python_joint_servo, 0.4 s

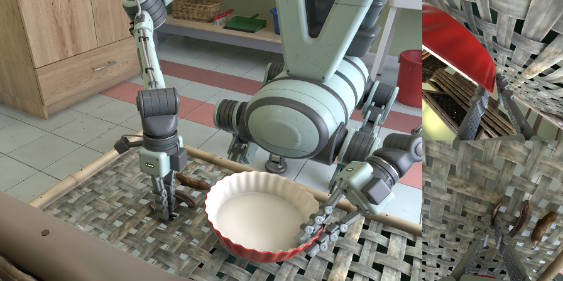R joints 59 24 -81 69 65 -76 -52, 603 -123 377, 0 0 -100, -99 -11 0, 10. L joints 9 48 -42 102 16 -20 82, 583 174 424, 76 -41 -51, -8 72 -69, 15. Torso joints 122. Camera 1060 247 896, -74 -43 -52, -51 86 2
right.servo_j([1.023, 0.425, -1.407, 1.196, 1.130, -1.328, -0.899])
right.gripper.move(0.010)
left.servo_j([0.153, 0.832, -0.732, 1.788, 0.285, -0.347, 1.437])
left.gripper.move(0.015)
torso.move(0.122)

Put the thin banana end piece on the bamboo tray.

right.servo_j([1.020, 0.425, -1.408, 1.194, 1.127, -1.322, -0.899])
left.servo_j([0.152, 0.838, -0.732, 1.787, 0.300, -0.326, 1.445])
left.gripper.move(0.000)
